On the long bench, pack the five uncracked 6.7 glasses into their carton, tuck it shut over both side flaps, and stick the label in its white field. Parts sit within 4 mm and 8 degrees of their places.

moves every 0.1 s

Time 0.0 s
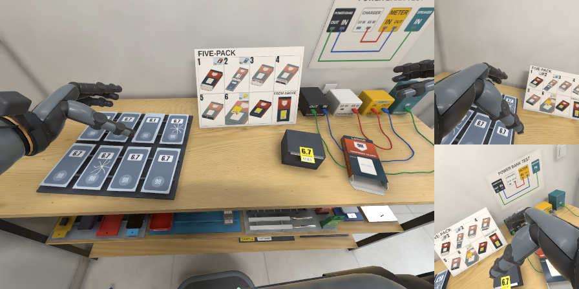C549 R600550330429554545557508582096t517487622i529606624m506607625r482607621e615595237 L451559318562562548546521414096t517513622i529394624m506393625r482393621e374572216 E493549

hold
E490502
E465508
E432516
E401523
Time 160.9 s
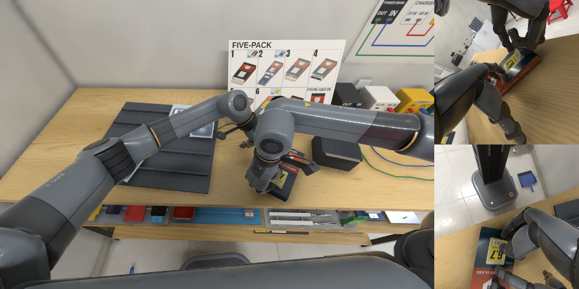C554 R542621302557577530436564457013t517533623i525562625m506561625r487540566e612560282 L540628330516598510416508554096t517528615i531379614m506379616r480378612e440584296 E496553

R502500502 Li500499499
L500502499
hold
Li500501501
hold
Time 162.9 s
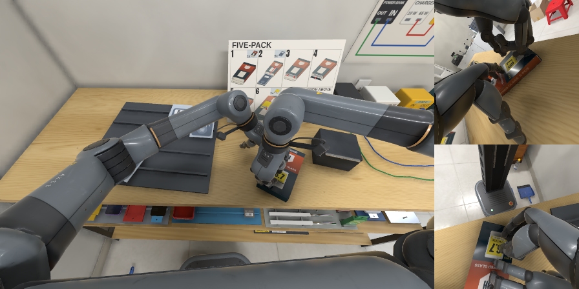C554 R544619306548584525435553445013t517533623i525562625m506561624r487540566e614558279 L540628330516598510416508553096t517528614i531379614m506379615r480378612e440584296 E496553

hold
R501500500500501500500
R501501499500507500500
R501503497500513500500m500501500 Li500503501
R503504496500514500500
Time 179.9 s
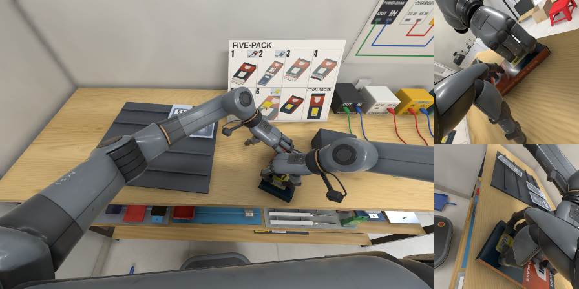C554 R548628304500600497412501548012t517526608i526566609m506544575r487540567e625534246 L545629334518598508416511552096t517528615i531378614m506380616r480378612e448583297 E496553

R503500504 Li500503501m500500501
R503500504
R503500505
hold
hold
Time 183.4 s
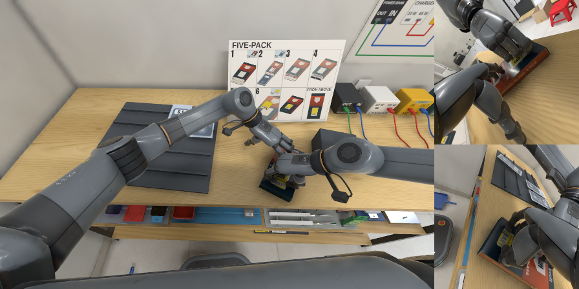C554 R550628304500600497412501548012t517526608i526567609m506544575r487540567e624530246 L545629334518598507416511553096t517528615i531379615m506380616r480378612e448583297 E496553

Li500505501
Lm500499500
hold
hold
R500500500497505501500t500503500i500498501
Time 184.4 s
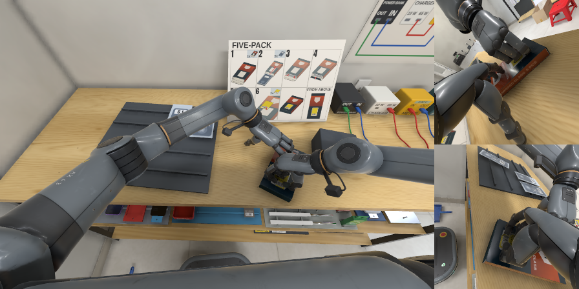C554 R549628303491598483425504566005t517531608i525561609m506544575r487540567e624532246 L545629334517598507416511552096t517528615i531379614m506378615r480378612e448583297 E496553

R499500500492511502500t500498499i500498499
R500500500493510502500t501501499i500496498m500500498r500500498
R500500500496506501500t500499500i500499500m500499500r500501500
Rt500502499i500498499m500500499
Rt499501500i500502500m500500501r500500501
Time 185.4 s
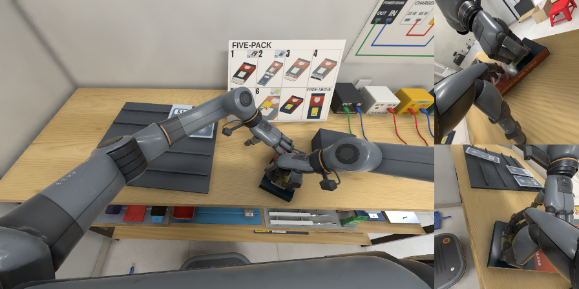C554 R548628303487596477433509574002t517533607i525560608m506544575r487540567e625533246 L545629334517598507416511552096t517528615i531379614m506378615r480378612e448583297 E496553

R498502501i500501500
R498502502 Li499505503
Rt500502500i500501500
R499501502t500502500
Rt500502501
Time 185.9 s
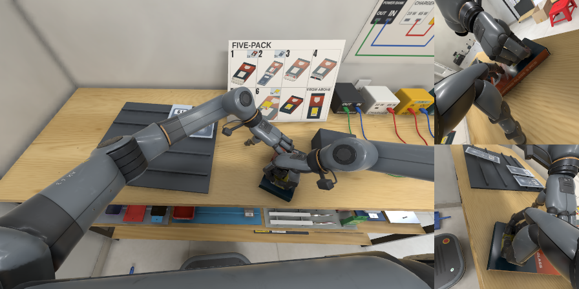C554 R547629304487596477433509574000t518538607i525560608m506544575r487540567e625535247 L545629334517598507416511552096t517528615i531380615m506379616r480378612e448583297 E496553

Rt500502501
Rt500502501
Rt499502501
Rt499502500
Rt500498500i500499500
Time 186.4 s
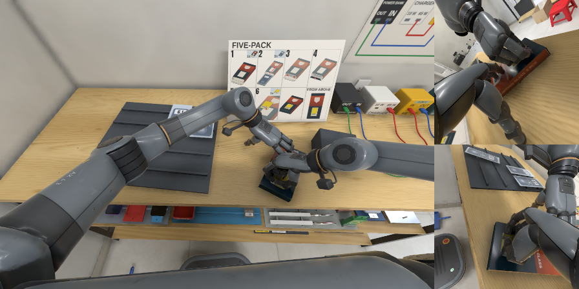C554 R547629304487596477433509574000t518541607i525561609m506544575r487540567e625535247 L545629334517598507416511552096t517528615i531380615m506379616r480378612e448583297 E496553

Rt500501499i500497499m500500499r500500499 Lm500500499
Rt501504498i500494498m500500497r500500497
Rt501505497i500494497 Li500504502
R503500500t501505498i500495498m500500497r500500497
R504499499m500500497r500500497
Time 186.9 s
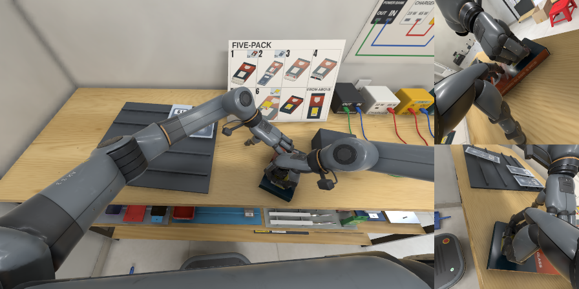C554 R548629303487596477433509574000t518543606i525556607m506544571r487540563e625535247 L545629334517598507416511552096t517528615i531379614m506379615r480378612e448583297 E496553

R503499499t500502500i500499500m500500497r500500497
R502499499t500502499i500497499m500500497r500500497
Ri500498499m500500497r500500497 Lm500500501
R501500500t500499500i500499499m500500497
Rt500500501i500498499m500500497r500501498
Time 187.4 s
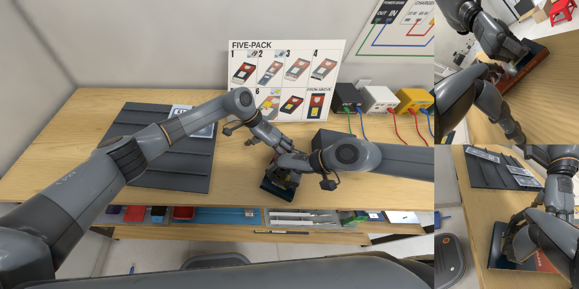C554 R549629303487596477433509574000t518543606i525556608m506544566r487540559e625533246 L545629334517598507416511552096t517528615i531379614m506378615r480378612e448583297 E496553

Rm500501498 Li499506502
Rt500501500m500501500r500501500
Rt500502499
hold
hold
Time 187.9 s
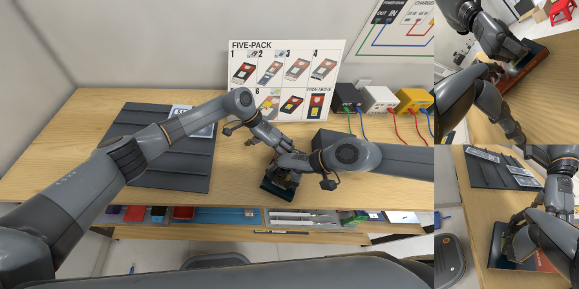C554 R549629303487596477433509574000t517543606i525556608m506545566r487542558e625533246 L545629334517598507416511552096t517528614i531380614m506378615r480378612e448583297 E496553

Rt501503498i500496498 Li499505503
R500500500t501504498i500495498m500500499r500501499
Rm500500498
Rt501505497i500494497
Rt501504498r500501499
Rm500500499 Li499505503
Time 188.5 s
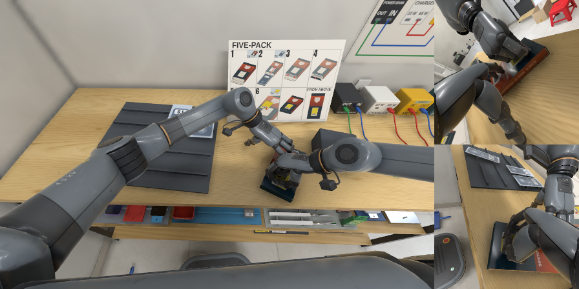C554 R549629303487596477433509574000t518544606i525556608m506545564r486543557e625533246 L545629334517598507416511552096t517528614i531379614m506378615r480378612e448583297 E496553

Rt501505498r500500499 Lm500501500
Rt501507496i499493496
Rt501506497i499494497 Li499506503
Rt501504498i500495497
Lm500501501
R500500501
hold
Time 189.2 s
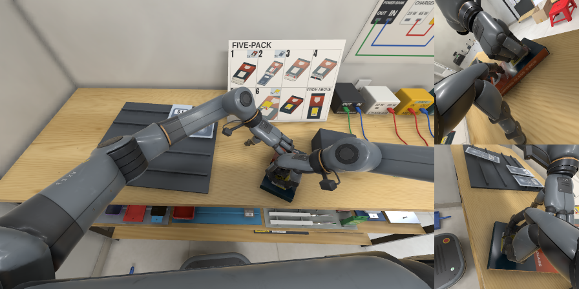C554 R549629303487596477433509574000t518544606i525556608m506545563r486543556e625533246 L545629334517598507416511552096t517528614i531379614m506378615r480378612e448583297 E496553

Lm500501501
Li499506503
R500499500 L499505500
L499507500m500501500
R500498501t501505498i499494497
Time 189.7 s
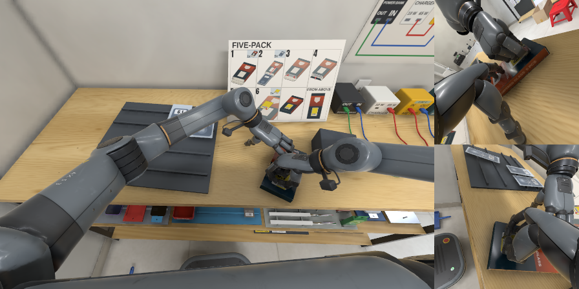C554 R549628303487596477433509574000t517544606i525556608m506545563r486543556e625533246 L545629333518598507416512552096t517528615i531379614m506378615r480378612e448583297 E496553

Rt501507496i499492496 L499508500
R500498501t502508495i499491495
Rt502510494i499490494 Li499506504
Rt503511493i499489492
Rt503513492i499487491
Lm500502501
Rt503514492 Li499507503
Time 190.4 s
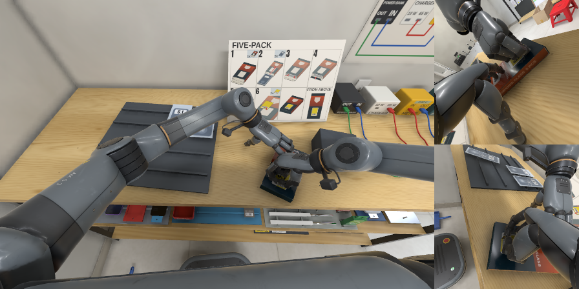C554 R549628303487596477433509574000t517544607i525555609m506545563r486543556e625533246 L545629334518598506416512552096t517528615i531379614m506378615r480378612e448584297 E496553

Ri499486491
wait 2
R500498500t503512492i499487491
R500497500 Li499507503
R500497501t503511493i499488492
R499496501
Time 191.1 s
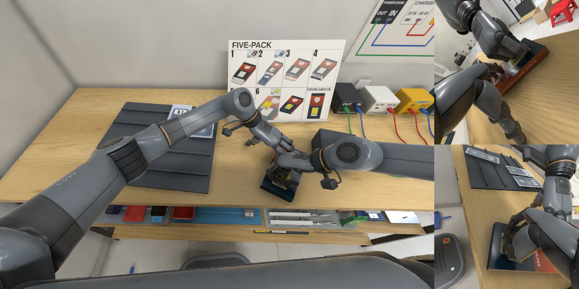C554 R549628303487596477433509574000t517544607i525555609m506545563r486543556e624532246 L545629333519598506416513552096t517528615i531379614m506379615r480378612e448584296 E496553

Ri499489492
hold
Lm500501501
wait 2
R500498501499500501500t503510493 L499508500503500505500
R500498501498500501500 L499509500504500506500i499508504
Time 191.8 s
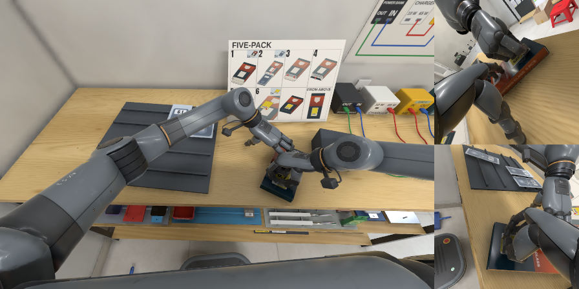C554 R549627303486596476433509574000t517544607i525555609m506545563r486543556e624532246 L545629333518598507416512552096t517528615i531379614m506378615r480378612e448583297 E496553

R500499501498500501500 L499510500505500506500
R500498501498500502500t504511493i499488492 L499511501505500506500
R500498501497500502500 L499512501505500506500
R500498501497500501500 L499513501505500507500i499509505
R500498501497500501500
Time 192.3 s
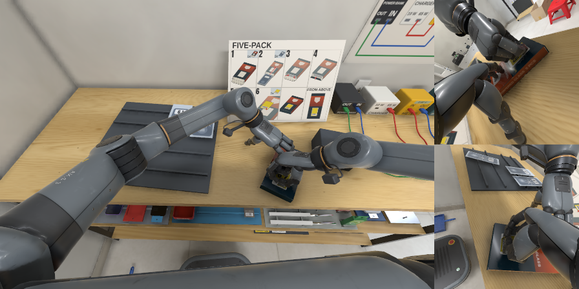C554 R549627303484594471433511574000t516544608i525555609m506545563r486543556e625534246 L545629334516598510416509553096t517528615i531378613m506377615r480378612e448582297 E496553

R500498501497500502500 Lm500503502
L499513500504499506500i499511505
R500498501 Lm500504502
Li499512506
Lm500504502
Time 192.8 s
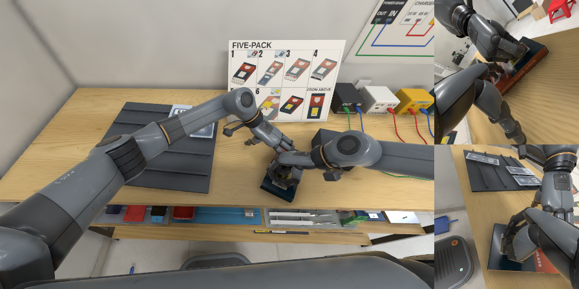C554 R549627303482593469433512573000t516544608i525555609m506545563r486543556e625535247 L545629334516598510416509553096t517529614i531378613m506377615r480378612e447583297 E496553

Li499512506
hold
Li499513506m500505503
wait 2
L499514501505500507500i499513506
R500497501 L499515501506500508500m500505502
L499516501506500508500i499514506
R500496502 L498517501506499509500
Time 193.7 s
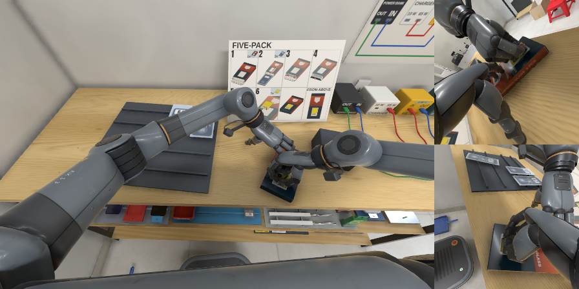C554 R549627303483593469433512573000t516544608i525555609m506545563r486543556e625535247 L545629334516598511416508553096t517528615i531378614m506378615r480378612e447582297 E496553

L498518501506499509500
R500496502 L498518502
R500496502 Li498515507
R500496502
R500496502
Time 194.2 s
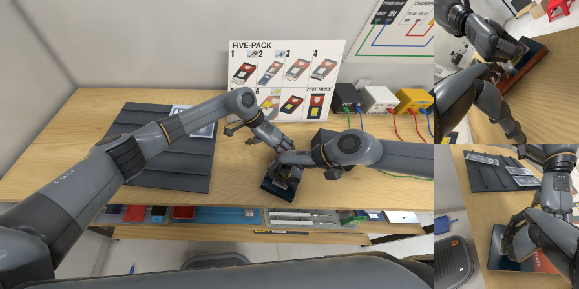C553 R549626304483593469433512573000t516544608i525555610m506545563r486543556e625534247 L545629334516598512416507553096t517528615i531378613m506378615r480378612e447582298 E496553

Lm500506503
Li498516508
Li498517508
hold
Rt506512493 Lm500507502
Li498518507
hold
Rt505510493i499489492
R500499501t505508495i499491494
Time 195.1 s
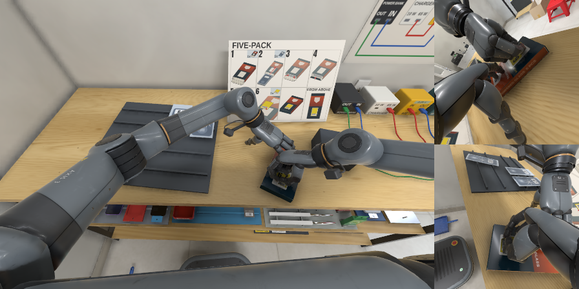C553 R549626304482593469433512573000t516545608i525555610m506545563r486543556e625534247 L545628334516598512416507553096t517528615i531379614m506379616r480378612e447582298 E496553

R500500500t505507496i499493495
R500501500t504505496i499494495 Li498518507m500505502
Rt503505497i499495496
R501503502500497499500t503504497i500495497m500500501
R501503502500493497500t502504498i499496498r500500501 Li498518508
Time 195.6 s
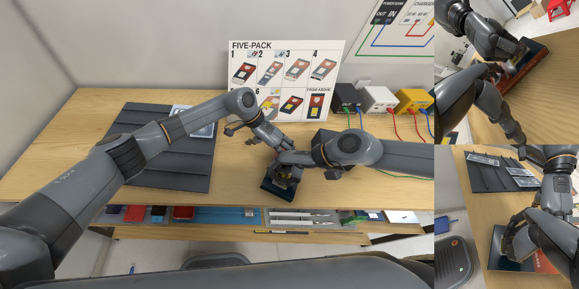C553 R549626304483594469432512572000t517544608i525555609m506545563r486543556e625535247 L545629334516598512416507553096t517528615i531379614m506379616r480378612e448582298 E496553

R501502502501489495500t502503498i500497498m500500502r500499502 Lm500504502
R500502503502486493500m500499503r500499503
R501503503502485493500m500499503r500499503 Li498519508
R501503503501486493500m500499503
R501503503502485493500t501503499
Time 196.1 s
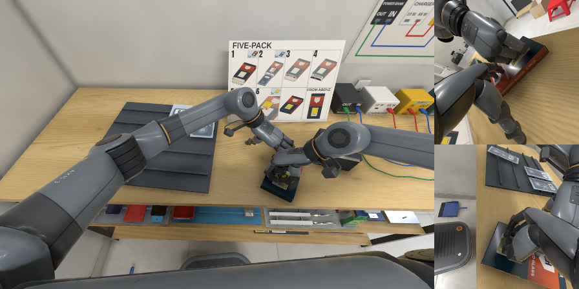C553 R549627304502596470418518554000t518543607i525555609m506544567r487542560e627544251 L545629334515598512415507553096t517528615i531379614m506379616r480378612e448582298 E496553

R501504504502485493500
R502504504502485492500 Li498520508
R502504503501487493500 Lm500504502
R503504503500491496500
hold
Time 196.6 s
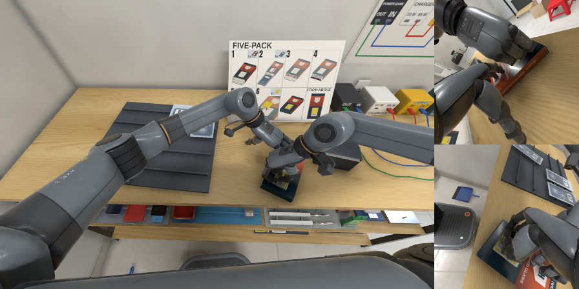C553 R549627305520595476410527534000t518542608i525556608m506544568r487542560e626551257 L545628334515598512415507553096t517528615i531379614m506379616r480378612e448582298 E496553

hold
R503504501t500504498i500497499r500500501 Li498521508
R503503501t500501500i500499500r500500501
R502503501t500499500i500501500r500500499
R502503501t500498500i500501500r500500499
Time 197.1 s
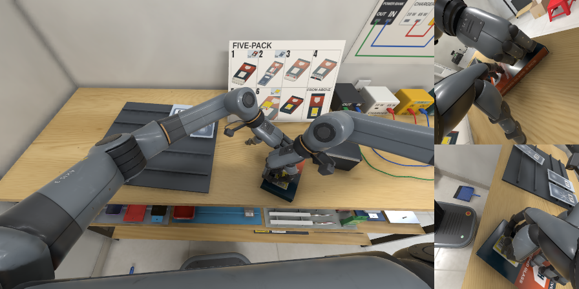C553 R549627305520595476410527534000t518542608i525557609m506544568r487542561e626551257 L545628334515598512415507553096t517528615i531379614m506379616r480378612e448582298 E496553

R502503501t500497500i500502500 Lm500503501
hold
R501502501 Li498521507
hold
hold
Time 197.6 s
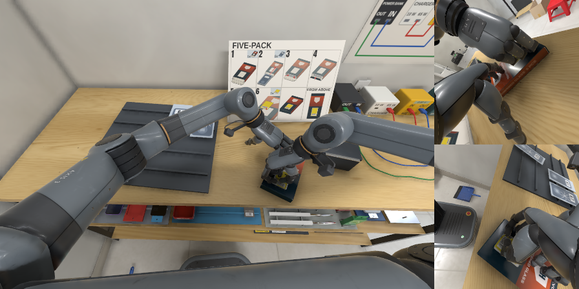C553 R549627304520595476410527534000t518539608i525558608m506544568r487542560e626551256 L545628334515598512415507553096t517528615i531379614m506379616r480378612e448582298 E496553

Li498521508m500502501
hold
Lm500501501
hold
hold
